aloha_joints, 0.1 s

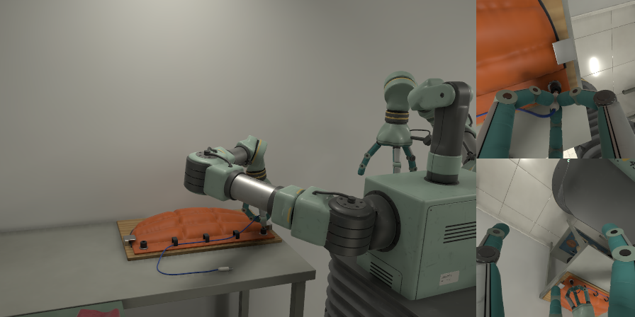R joints 112 27 -62 124 -103 137 146, 295 -106 257, 0 0 -100, 0 100 0, 142, tips 0 -82 147, 71 41 147, -71 41 147. L joints 98 36 -95 92 -107 94 -51, 545 148 60, 4 -20 -98, 20 -96 20, 6, tips 0 11 132, 10 -5 131, -10 -5 131. Torso joints 208. Base. Camera -678 777 607, 89 -39 -24, -40 -92 3
[1.710, 0.629, -1.662, 1.609, -1.873, 1.636, -0.890, 0.05, 0.000, 0.011, 0.132, 0.010, -0.005, 0.131, -0.010, -0.005, 0.131, 1.958, 0.477, -1.087, 2.159, -1.795, 2.395, 2.543, 1.00, 0.000, -0.082, 0.147, 0.071, 0.041, 0.147, -0.071, 0.041, 0.147, 0.208, 0.000, 0.000, 0.000]

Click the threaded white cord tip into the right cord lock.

[1.742, 0.564, -1.720, 1.577, -1.906, 1.695, -0.887, 0.04, 0.000, -0.006, 0.117, -0.012, 0.006, 0.110, 0.012, 0.006, 0.111, 1.958, 0.477, -1.087, 2.159, -1.795, 2.395, 2.543, 1.00, 0.000, -0.082, 0.147, 0.071, 0.041, 0.147, -0.071, 0.041, 0.147, 0.208, 0.000, 0.000, 0.000]
